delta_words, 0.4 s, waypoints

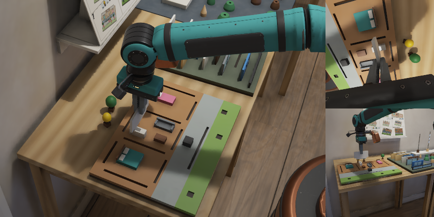R -17 949 826, 0 100 0, -92 0 38, 5. Camera 1830, 4 75 66, 100 -5 0

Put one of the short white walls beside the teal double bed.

R left 71 down 18 near 70 tipaway 0 close 5
